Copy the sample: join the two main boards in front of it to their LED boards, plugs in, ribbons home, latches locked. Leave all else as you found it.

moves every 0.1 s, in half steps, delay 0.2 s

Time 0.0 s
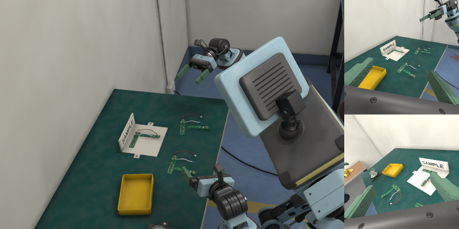C541 R491766605432526432436525573110e572816641 L497766482462524589590532530110e540822406

hold
R500496500 L500496500
R500488500e500490500 L500488500e505480487
R503476501e500478500 L503476501e509464478
R503466501e502466499 L502464499e512454479
R500458500e501458502 L502458499e510448484
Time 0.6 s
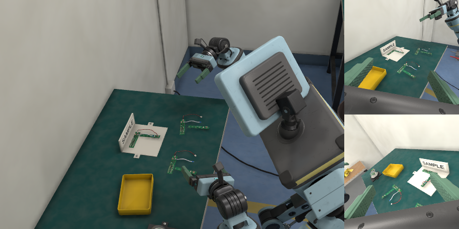C541 R491763605432526432436525573110e572813641 L498763482462524589590532530110e540818404

R500448500e500450504 L500450500e505440484
R500446500e498450505 L500448500e504440485
R500448500501500502500e497452504 L500448500501500502500e504444489
R500456500e501458502 L500456500e505450493
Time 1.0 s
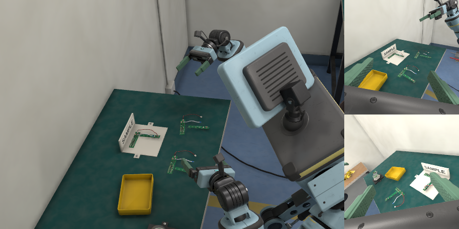C541 R491753605432526432436525573110e572803642 L498753482462524589590532530110e541806401

R500460500e502462499 L500460500e508454494
R500456500e500458500 L500456500e505450493
R500456500e501458502 L500456500e505450493
R500460500e503460501 L500460500e506454495
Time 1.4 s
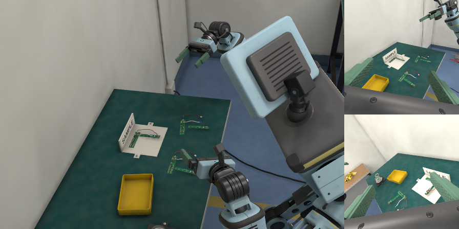C541 R491743605432526432436524573110e571794642 L498743482462524589590532530110e543795399

R500460500e502460499 L500460500498500501500e507454496
R500458500e502460499 L500458500e508450494
R500458500e502458499 L500456500e510450493
R500456500e503456501 L502454499e511450495
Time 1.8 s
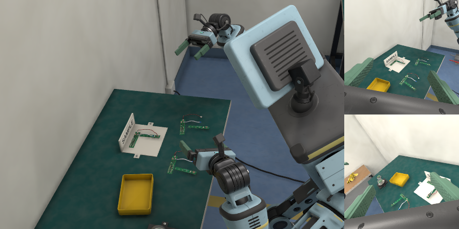C541 R491734605432526432436524573110e571785642 L498734483462524589590533530110e544784398

R500454500e503456501 L502456499e511448495
R500456500498500501500e504456500 L500458500e513450494
R502458499e504458500 L500460500e515450495
R500460500500500500500e504456498 L500460500e517448494
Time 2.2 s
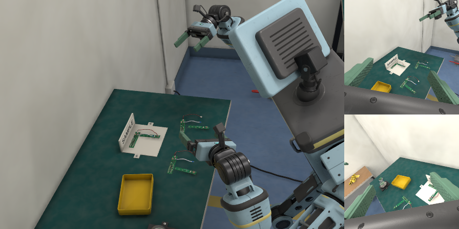C541 R491724605431525432436524573110e572775642 L498724482462524589590533529110e546773397

R500464500e505458497 L497464499e522450494
R498474501e511462495 L497474499e526456494
R496490500501500497500e509476496 L497490499501500497500e522474494
R497502499 L497502499e511490495
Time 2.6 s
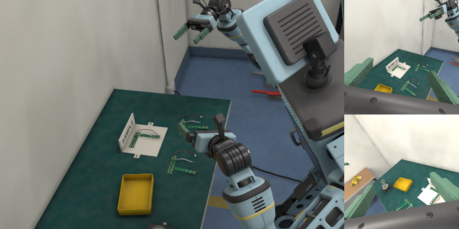C541 R491717605431525432436524573110e573766642 L498717482462524589590533529110e551763396

hold
R500496500
hold
hold
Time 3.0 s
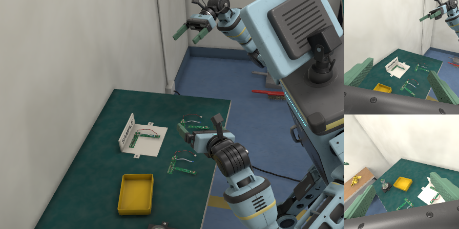C541 R491717605432526432436525573110e574765641 L497717482462524589590532530110e552762395

B500499498
B502495487
B505489471
B508484457
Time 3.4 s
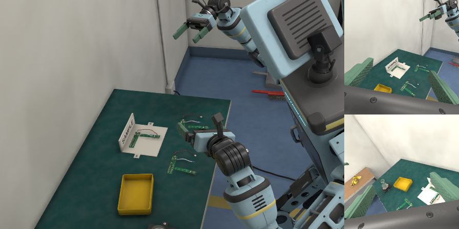C541 R492717607431526433437524574110e575765643 L497717484463524590590532529110e550762397

B509483455
B507486464
B503493482
hold
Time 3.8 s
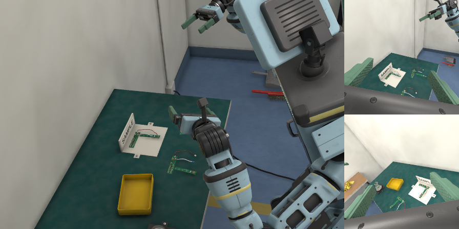C541 R500718628423526441447525581110e588765652 L490717505474524594593532517110e533762411

hold
hold
hold
hold
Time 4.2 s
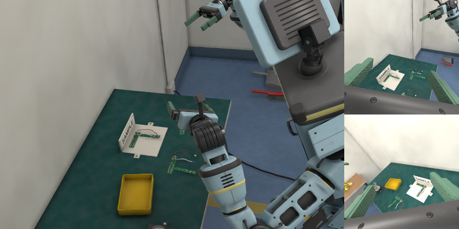C541 R501717628423526442447525581110e588765652 L491717505475524594593532517110e533762411

hold
hold
hold
hold
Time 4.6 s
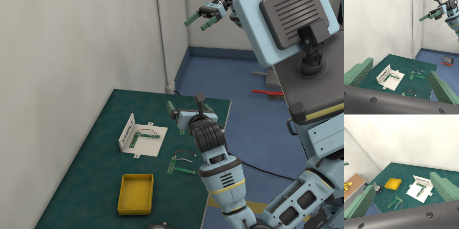C541 R501717628423526442447525581110e588765652 L491717505475524594593532517110e532762411

hold
R500500500 Le504482480
L500500500e508460458
Le511448450
Le512446452
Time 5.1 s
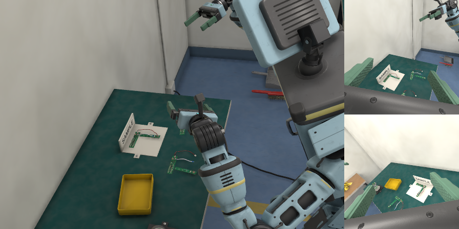C541 R501717628423526442447525581110e588765652 L491717506475524594593532517110e533758407

Le513446458
Le513446463
L501500497e513446467
Le513448471
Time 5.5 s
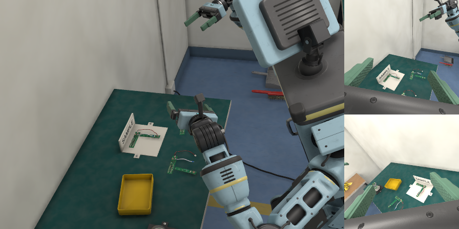C541 R501717628423526442447525581110e588765652 L491717506475524594593532517110e536746398

Le513448476
L500500500e512448479
Le512452483
Re489506496
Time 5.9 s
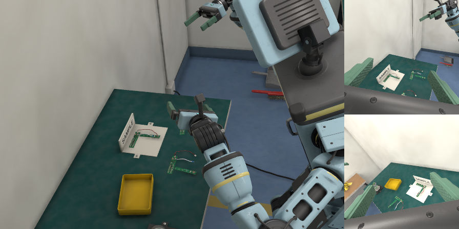C541 R501717628423526442447525581110e588765652 L491717506475524594593532517110e539735393

Re475516490 Le503486496
Re466522485
Re463518483
Re463518483
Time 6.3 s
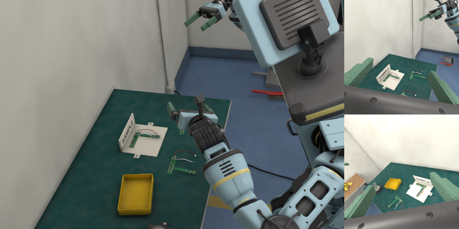C541 R501717628423526442447525581110e584768651 L490717506475524594593532517110e540731391

R499502498499500498460e464516482 L500502500500500500460
R496508493500500496460e477510489 L499510503502502499460
R492516488500498491460 L502518508504502500460
R483538475497498479460 L502542517508504498460
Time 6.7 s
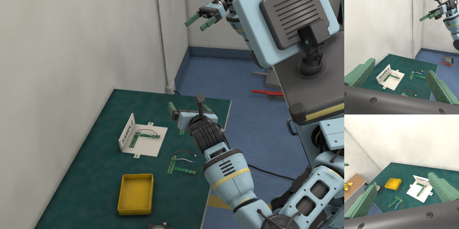C541 R501718628423527442448525581088e577771647 L490717506475524594593532517089e540731391

R477554462495498467460 L503560523512506497460
R466578445495500453460 L500588527517504494500
R461592430495500445460 L499606530522500494500
R463596425498502441469e486460518 L502614526523496493500
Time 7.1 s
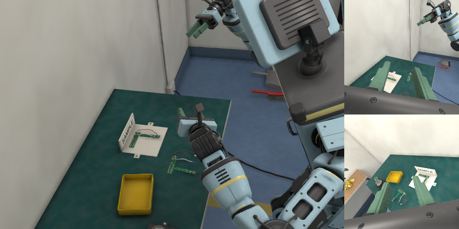C541 R496729620432542440454539580031e578769649 L490730510478516596595528517034e540742393

R468588426501504444500e475454517 L500610518522490491500
R474580428505508451500e463454511 L500602509520484490500
R478574428508510454500e449466501 L501600502517480489500
R479568426510512457500e431486482 L499596498514476488500
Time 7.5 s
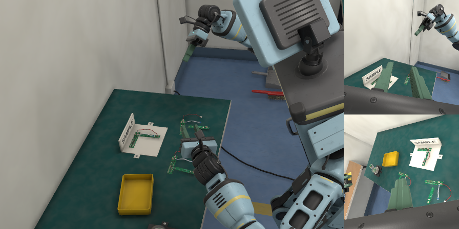C541 R488749603453566442476554581000e573759652 L490754514472502596595518527034e546763397

R480570418513516458500e418506464 L497598495512468488500
R479574412514518460500 L498600492509464487500e504498494
R479576403515520463500 L497598486505458484500e499502503
R479580394515524468500 L500602487501454479500e498516514
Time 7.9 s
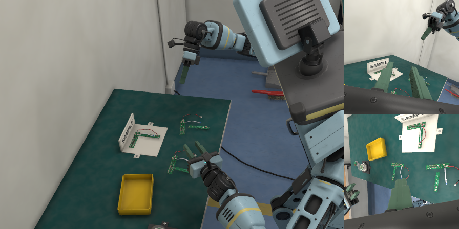C541 R484764586471583453502550587000e556760645 L489775513452496588587507548034e551770397

R483580388514526473500 L505592491497452479500e491522527
R487582386510526480500 L507584496491454478500
R491578391505524487500 L512568505488458475500
R495578395501522493500 L519556515484464472500
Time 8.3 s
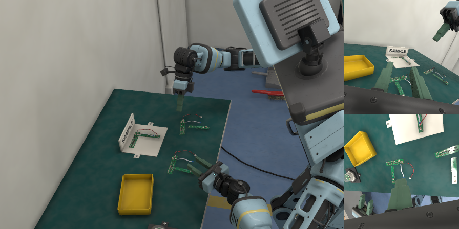C541 R480781563482592465528539588000e540767628 L490795511426507566566496575034e550775402

R503580396496520495500 L529544528481470469500
R508582398491520495500 L537536535476474469500
R511574412491516495500 L543524537477480471500
R511560432492512497500 L540516532479488475500
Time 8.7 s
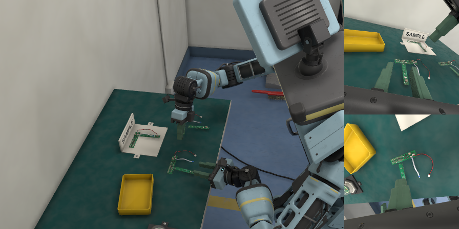C541 R480799540482592466543539582000e537777613 L496806517417532545546495588034e545781415

R510542453493508499500 L530510525484494481500
R507528470495506498500 L520504517489496487500
R504512485 L511500508495498494500
hold
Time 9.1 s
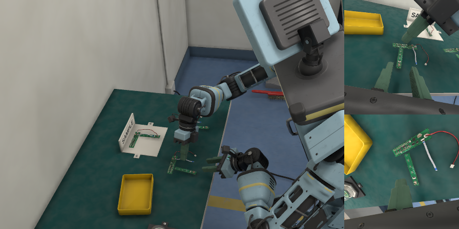C541 R482808529482591463549541577000e539783606 L503808522420549535541500591034e542784426

R500500500
hold
L498502501
R500506500 L492508502
R500512500 L487514504
R498522501 L477526507
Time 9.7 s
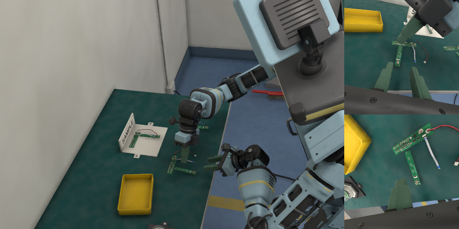C541 R482809529482591463549542576000e539784606 L503808523421550535540500591034e542785427

R497528499501502502500 L467536510
R497536499 L460544513
R499538498 L460544513
R497530499 L467538510
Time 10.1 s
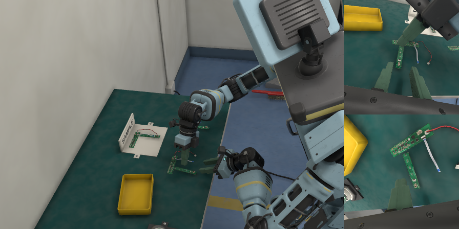C541 R482814528481591463550542576000e541785606 L497815524421550535540500591034e541785429

R499520498 L478528509
R500510500 L489518505
R500504500 L495512503
R500500500
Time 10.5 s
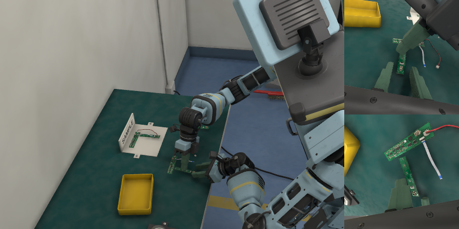C541 R482820528481591463550542576000e542787605 L491822527421550535540500592034e541786431

L500502500
L500502500500500500466
hold
hold
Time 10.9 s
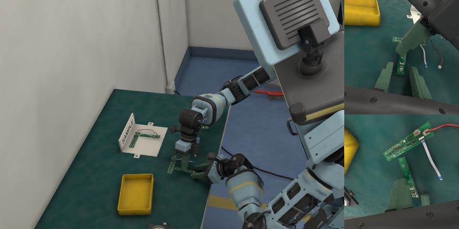C541 R482820528481591463550542576000e542787605 L490823527421550535540500591032e541786432

hold
hold
hold
R504506503498500501500
R509514505
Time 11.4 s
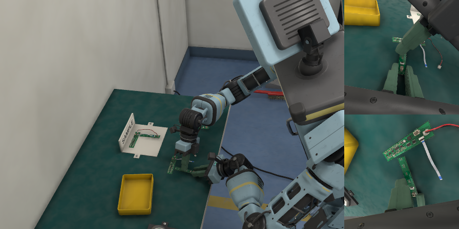C541 R482820528481591463550542576000e542787605 L491823527421550535540500592015e541786432

R508516503
R506512499
R505506497
R507502496
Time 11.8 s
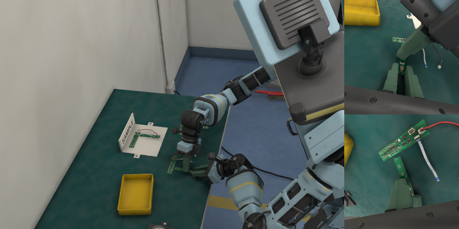C541 R483822529480590462550542576000e544788606 L491823527421550535540500591015e541786432

R509504496
R509504496
R509500496
R507498496
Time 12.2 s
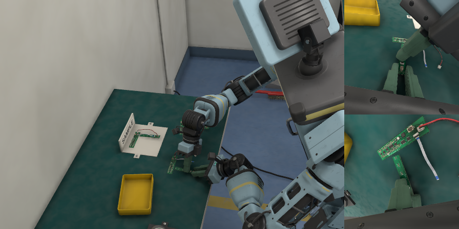C541 R484822528480590462550543576000e545788606 L491823527421550535540500591015e541786432

R505496497
R505494497
R504490498
R504488498
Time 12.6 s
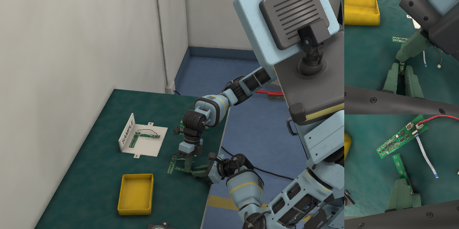C541 R485822528480591463550542576000e545788606 L491823527421550535541500591015e542786431

R503488496
R502492499499498498518
R496492502
R495494507502498499500
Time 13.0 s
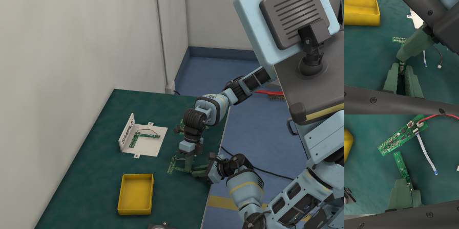C541 R485820528481590462549542576006e544788606 L491823527421550535540500591015e541786432

R497496517510494497500
R502498526517488494500
R505498529521484492500
R506502530524482490500
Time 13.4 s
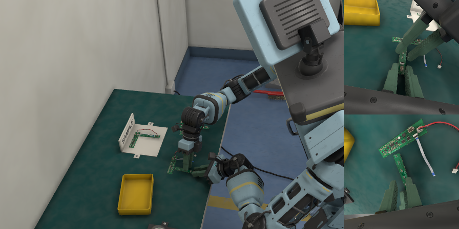C541 R485819531484593467546536581018e542785607 L491823527421550535540500591015e541786432

R506502530525482492500
R508502530525482492500
R509502531526480489500
R507502532526480489500
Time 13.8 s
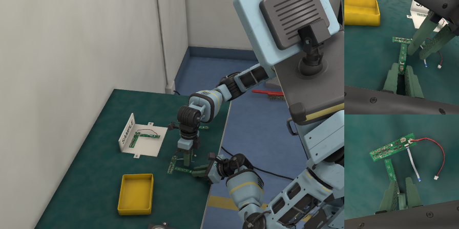C541 R487820538494599486535516592018e537781606 L491823527421550535540500591015e541786432

R504502527523486493500
R504502518515490495500
R503500510507494496500e490488503
hold
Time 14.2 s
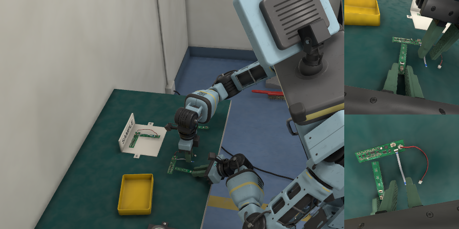C541 R488820543499600499526501596018e533777605 L491823527421550535540500591015e541786432

hold
hold
R500508500 L503500505500496500500e496498511
R500516500 L509500513500492500500
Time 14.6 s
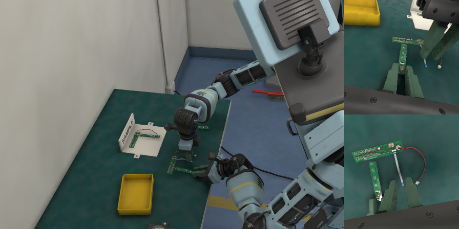C541 R488820544500600500525500597018e532776606 L491823527421550535540500591015e541786432

R500520500 L516500523500486500500
R500518500 L519500526500482500500
R500514500 L519500526500484500500
R500510500 L515500522500488500500
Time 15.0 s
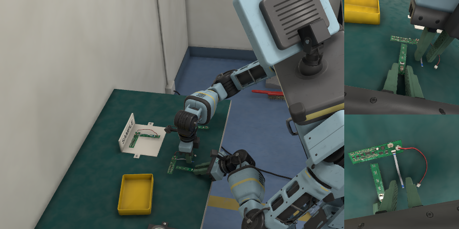C541 R488823543500600500526500597018e533777605 L493823531418550528532500595015e542789439

R500506500 L508502512500492500500
R500504500
hold
hold
